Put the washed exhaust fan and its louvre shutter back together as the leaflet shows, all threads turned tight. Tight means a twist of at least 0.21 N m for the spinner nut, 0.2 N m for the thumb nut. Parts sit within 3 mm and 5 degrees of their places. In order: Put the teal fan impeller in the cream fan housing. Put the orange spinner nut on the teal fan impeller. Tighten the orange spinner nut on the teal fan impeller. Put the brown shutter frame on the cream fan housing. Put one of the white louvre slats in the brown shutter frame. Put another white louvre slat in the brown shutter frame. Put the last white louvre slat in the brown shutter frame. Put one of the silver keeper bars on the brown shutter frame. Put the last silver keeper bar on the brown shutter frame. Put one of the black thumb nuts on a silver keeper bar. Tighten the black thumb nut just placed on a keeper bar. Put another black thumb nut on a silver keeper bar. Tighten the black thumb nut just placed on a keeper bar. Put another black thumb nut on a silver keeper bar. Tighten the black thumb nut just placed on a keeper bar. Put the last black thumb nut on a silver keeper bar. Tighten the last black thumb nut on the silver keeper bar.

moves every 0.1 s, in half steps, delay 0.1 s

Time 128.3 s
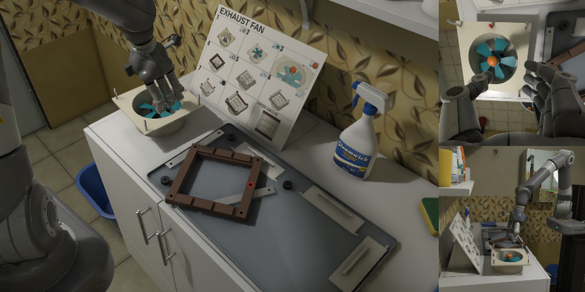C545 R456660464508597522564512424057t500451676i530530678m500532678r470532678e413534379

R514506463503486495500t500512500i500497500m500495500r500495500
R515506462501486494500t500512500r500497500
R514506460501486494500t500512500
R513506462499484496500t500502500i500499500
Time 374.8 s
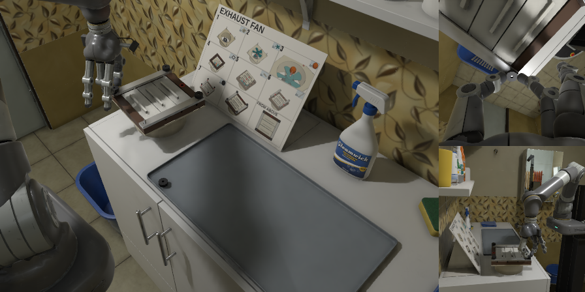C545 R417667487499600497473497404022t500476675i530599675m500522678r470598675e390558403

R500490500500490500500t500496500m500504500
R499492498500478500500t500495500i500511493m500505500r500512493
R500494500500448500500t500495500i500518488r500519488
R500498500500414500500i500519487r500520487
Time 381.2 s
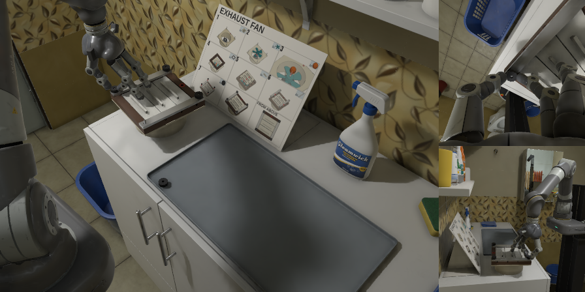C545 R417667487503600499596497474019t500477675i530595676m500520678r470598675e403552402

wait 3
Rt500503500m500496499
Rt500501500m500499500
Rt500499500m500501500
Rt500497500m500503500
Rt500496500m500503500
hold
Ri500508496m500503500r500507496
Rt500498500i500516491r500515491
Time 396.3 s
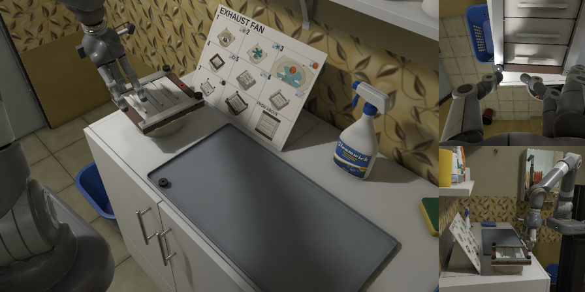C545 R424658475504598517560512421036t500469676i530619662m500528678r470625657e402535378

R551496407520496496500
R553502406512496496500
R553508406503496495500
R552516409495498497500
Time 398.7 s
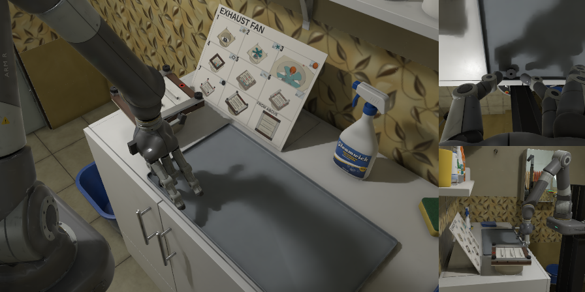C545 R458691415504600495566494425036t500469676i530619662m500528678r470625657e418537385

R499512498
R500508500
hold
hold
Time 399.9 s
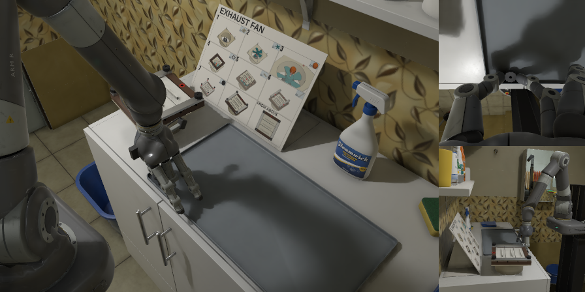C545 R458693415504600496566494425022t500474675i530614666m500519676r470616664e419538386

R502498499i500497502r500492505
R502492499r500492505
R500484500m500496499r500492505
R500482500i500498501m500495499r500492505
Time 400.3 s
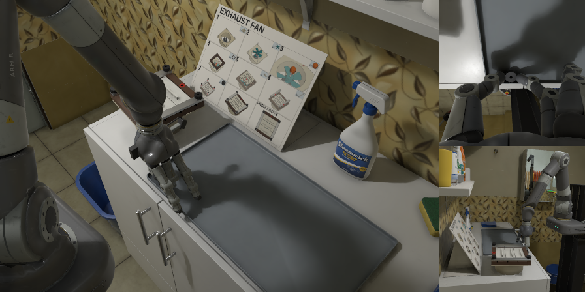C545 R458692415504600495566494425021t500475675i530608670m500520676r470606671e418537384

R499478498r500493504
R500470500i500497502r500496502
R500466500i500496502
R500468500t500504499m500494498r500498500
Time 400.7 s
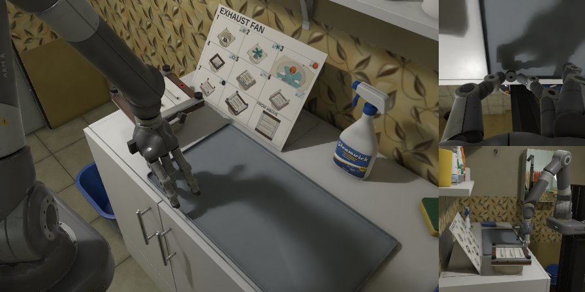C545 R458686415504600495566494425021t500475675i530606671m500520677r470599675e416534379

R500478500
R502490499i500497501r500497501
R500498500i500496502r500497501
hold
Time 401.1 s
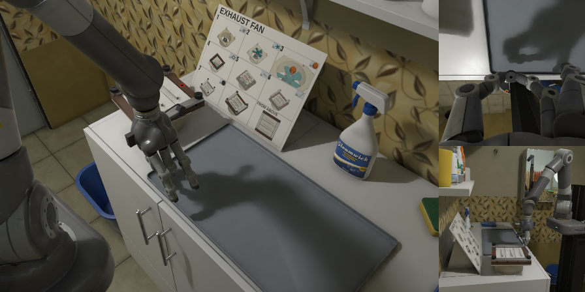C545 R458682415504600495566494425021t500475675i530601674m500519677r470596675e416533376

Ri500496502
R498492504502492499500
R494476515506480501500
R491462520508472501500
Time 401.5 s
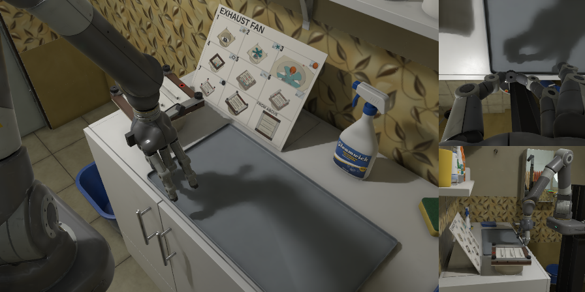C545 R458681416505600496570494428021t500475675i530597675m500519677r470594676e416532373

R489456524510466500500i500498501
R489456527509464498500
R490458529507464499500
R490462529507464499500
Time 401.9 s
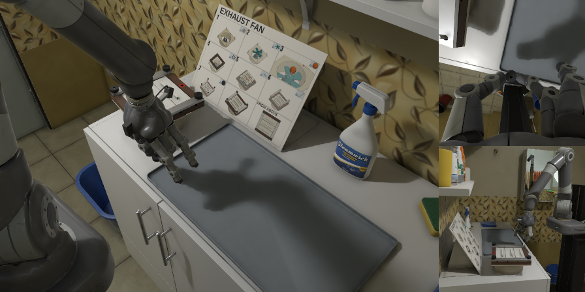C545 R456671422505600505586498449021t500475675i530596676m500519677r470594676e417528363

R487464528506464498500
R487466528505462496500
R488468530503462497500
R488472530502464499500
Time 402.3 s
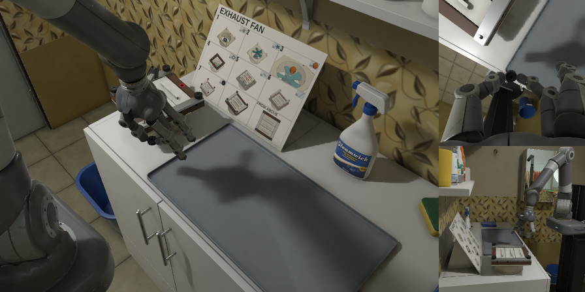C545 R453664428505599510596498472021t500475675i530596676m500519677r470594676e418526358

R490476529500464497500
R487478528499462496500
R488480530499462496500
R488482530497464497500
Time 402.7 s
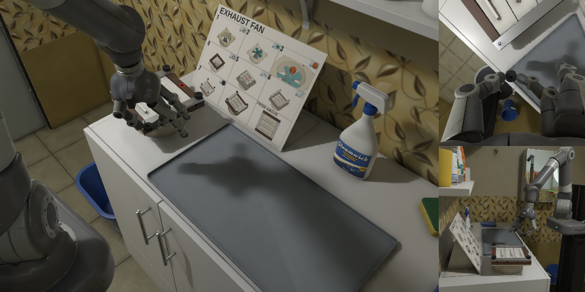C545 R450658435504599511600495504021t500475675i530596676m500519677r470594676e418526357

R488484530497464497500
R487486531497464497500
R488490530496464495500
R490494529495464497500
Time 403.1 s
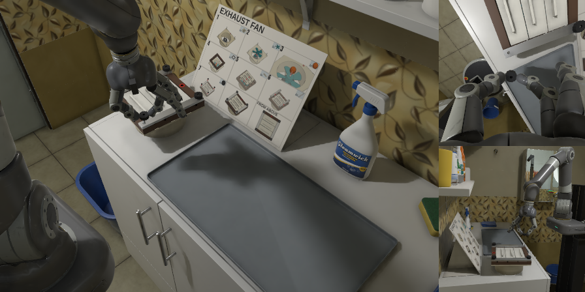C545 R447654442504599510595493532021t500475675i530596676m500519677r470594676e417527361

R488498530492464496500
R490502529493466495500
R490510526495468497500
R492518519494476499500
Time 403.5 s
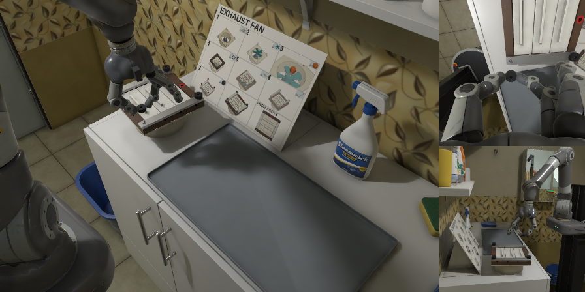C545 R445654447505600507584492554021t500475675i530596676m500519677r470594676e416529366

R494526512497484500500
R498524507499492498500
hold
hold
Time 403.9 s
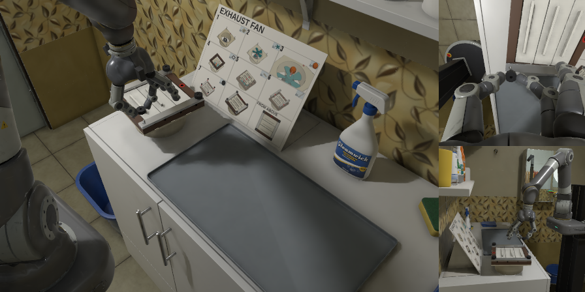C545 R444659451506600504576493565021t500475675i530596676m500519677r470594676e416531372

hold
R498518501
R500536503
R500534503
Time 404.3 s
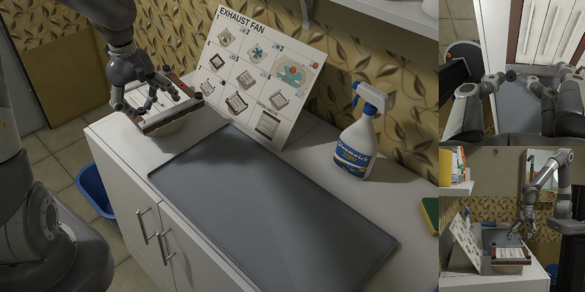C545 R444661451506600504576493565021t500475675i530596676m500519677r470594676e416531373

R500520500
R502512499
R502510499
R500510500t500503500m500493498
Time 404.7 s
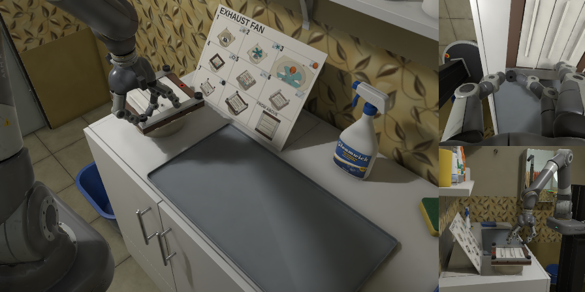C545 R444666451506600504576493565021t500475675i530596676m500519677r470594676e416533377

R500508500
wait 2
Rm500495498
R497502500t500501500m500498500
Rt500499500m500501500
Rt500498500m500502500
Rt500497500m500502500
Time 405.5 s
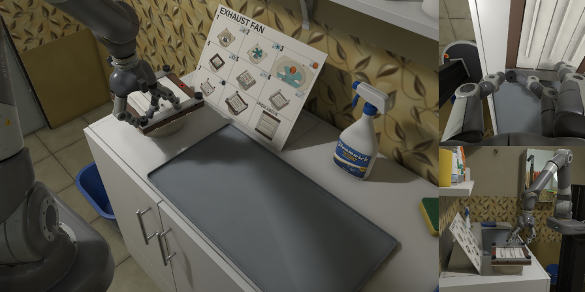C545 R444668451506600505576493565023t500475675i530596676m500521677r470594676e416534378

R500502500
Rt500499500i500502499m500502500r500502499
hold
Ri500505497r500505498
Ri500516491m500502500r500514492
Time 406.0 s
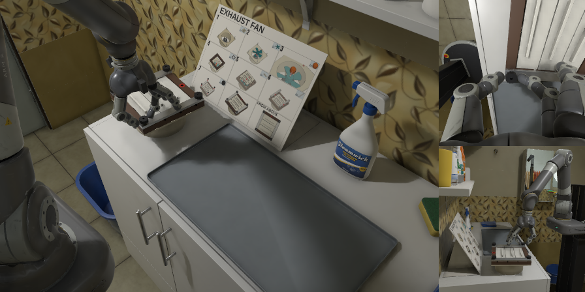C545 R444668451506600504576493565028t500472676i530597676m500523677r470596675e416534378

Rt500499500i500517490m500502501r500517491
Rt500498500i500518488m500504501r500516490
R500498500i500513490r500513491
R500496500t500498500i500511491r500512491
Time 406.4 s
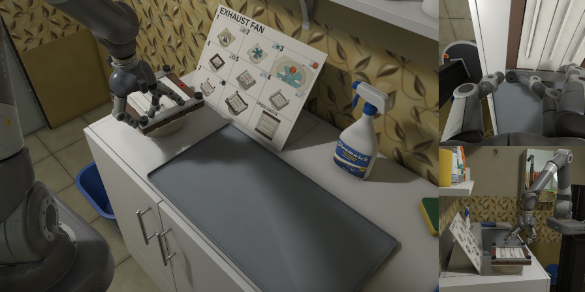C545 R444668451506600504576493565031t500471676i530615665m500526678r470613666e416534378

R502494499500498503500
R500492497498496504500r500506495
R500490497495488504500
R502492499497474503500i500501499
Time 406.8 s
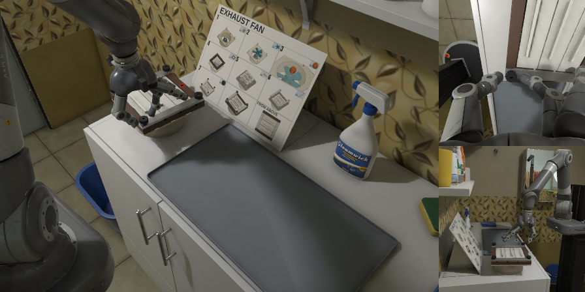C545 R444666451504600504574495567034t500470676i530624658m500527678r470623658e417533377

R500496500498442501500r500501499
R502498499498414501500
R502498499500402500500e517498496
R503498500500400500500
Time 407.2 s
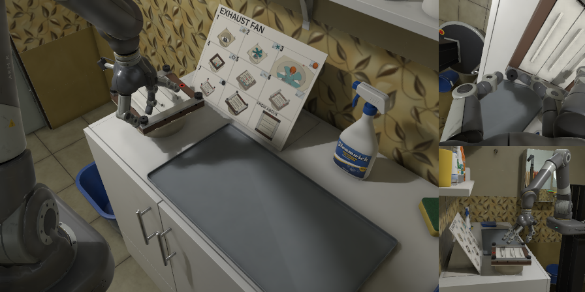C545 R444665450501600503533497594034t500470676i530624657m500527678r470624657e421533376

R500500500500400500500
R501500502500400500500
R503500500500398500500
R500500500500400500500
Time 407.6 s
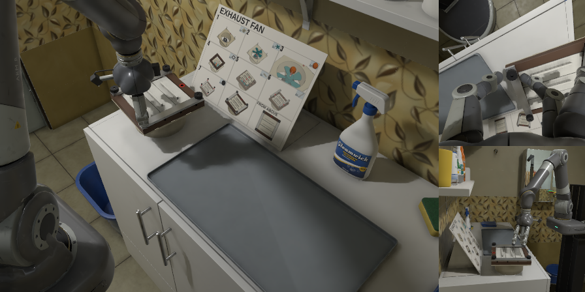C545 R444665451499600503457497590034t500470676i530624657m500527678r470624657e426533375

R500500500500400500500
R500500500498400501500
R502500499498400501500
R501500502500400500500
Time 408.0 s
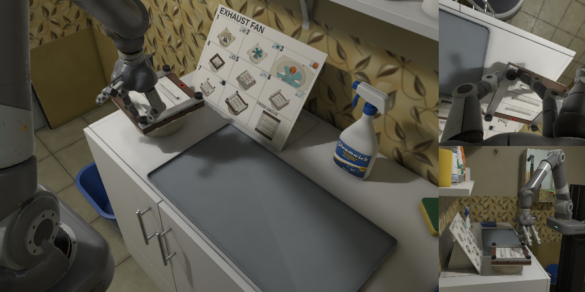C545 R444665451497600501410497543034t500470676i530624657m500527678r470624657e430533375

R501500502500400500500
R500500500500396500500e514504501
R500504500500408500500
R500508500500436500500
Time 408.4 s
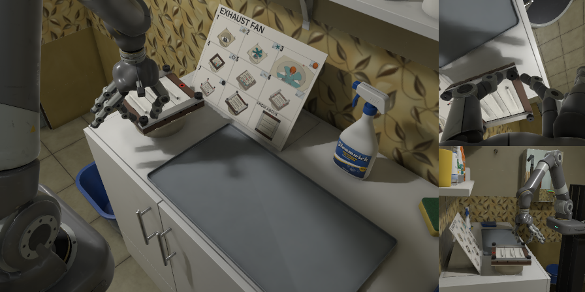C545 R444665451497600499409497458034t500470676i530624657m500527678r470624657e435534376

R500510500500462500500t500507500m500496500
R500510500500478500500t500510500
R500506500500490500500t500504500m500496500
R500502500500496500500t500504500m500496500
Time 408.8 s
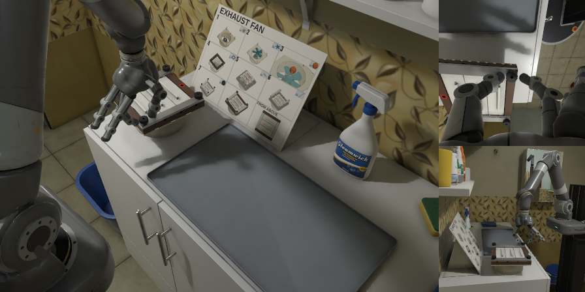C545 R444667451498600498424497435028t500474676i530624657m500525678r470624657e436535377

R499500498500518500500t500499500m500496500
R499500498500562500500m500496500
R500500500500594500500t500502499m500498499
R502500499500602500500t500506498i500496504m500495498r500496504
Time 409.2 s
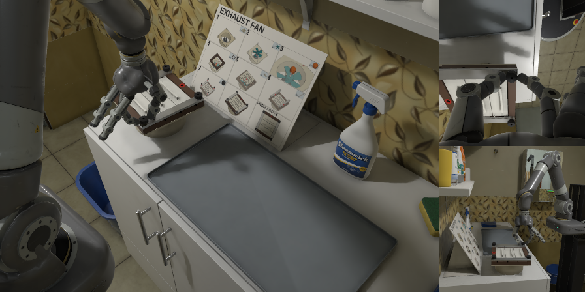C545 R444668451497600498413497451023t500475676i530624657m500522678r470624657e435535377

R502500499500602500500t500507498i500493506m500492497r500493506
R500500500500602500500i500493506
R500498500500602500500i500492506r500492506
R499498498500602500500i500492506r500492506e470496498
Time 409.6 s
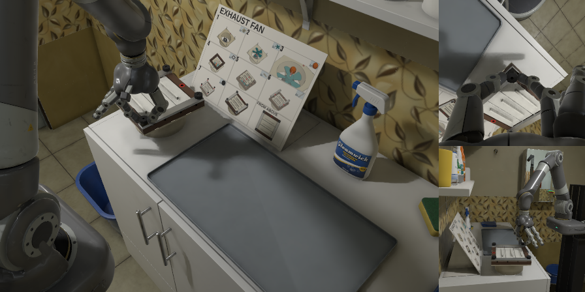C545 R444668451497600501407497537021t500477675i530618662m500521678r470618662e430534377

R499498498500602500500i500492506r500492506
R500498500500600500500i500492505r500492505
R500500500500598500500i500492505r500492505
R500500500500598500500i500492505r500492505
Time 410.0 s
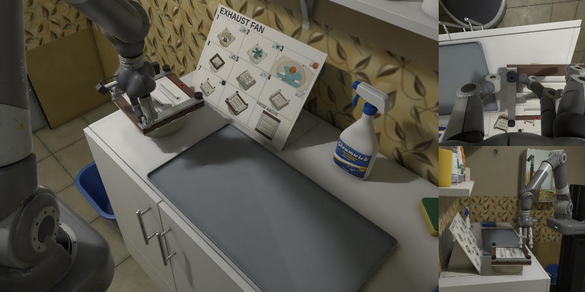C545 R444668451498600503452497587021t500477675i530610668m500521678r470610668e426534377

R500498500500598500500i500492505r500492505
R500498500500596500500i500493504r500492504
R500500500500598500500
R500500500500600500500
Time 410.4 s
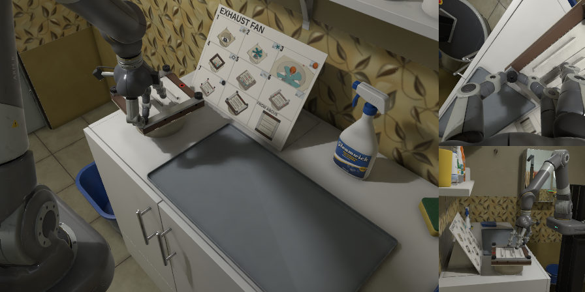C545 R444668451500600503533497594021t500477675i530600674m500521678r470599675e419534378

R500498500499602498500i500498501r500496501e466504509
R500498500499602498500
R500500500500602500500
R502500499500602500500
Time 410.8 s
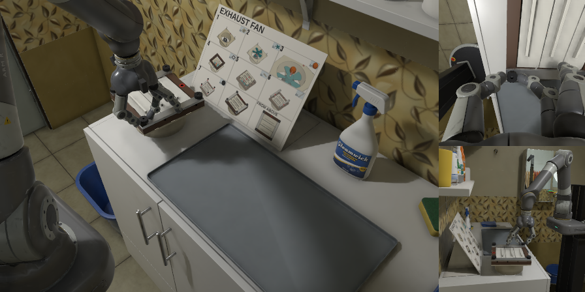C545 R444668451503600501590497543021t500477675i530598675m500521678r470594676e413535380

R500498500500602500500
R500498500500602500500
R502500499500602500500e461512516
R500500500499602498500
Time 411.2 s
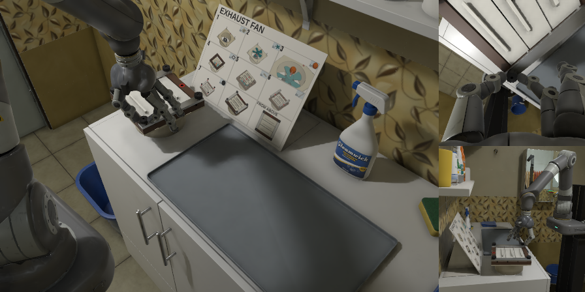C545 R444668451502600499594497466021t500477676i530598675m500521678r470594676e406537383

R500498500499602498500
R502498499500602500500
R502500499500602500500
R500500500500602500500
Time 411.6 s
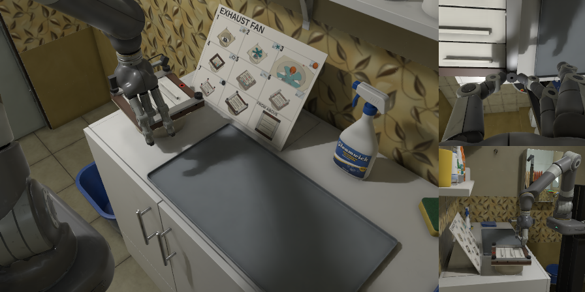C545 R444668451501600497542497409021t500477676i530598675m500521678r470594676e398541387

R500498500500602500500
R502498499500602500500
R502500499499592498500
R500498500499554498500
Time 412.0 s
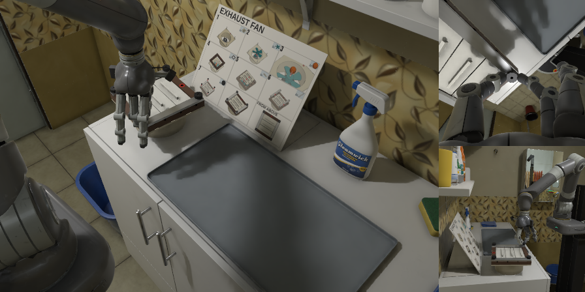C545 R444668451498600497466497406021t500477676i530598675m500521678r470594676e390546390

R500498500500516500500
hold
hold
Rt500504499m500495498
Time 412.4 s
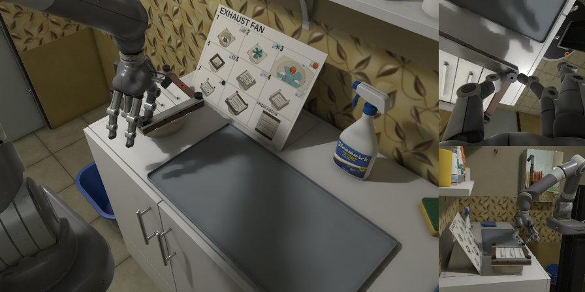C545 R444668451498600497452497412021t500477676i530598675m500521678r470594676e389547391

R500496500500500500500t500501500m500499500
R500492500t500499500m500501500
R499490498500498500500t500498500m500502500
R499490498500488500500t500496500m500503500
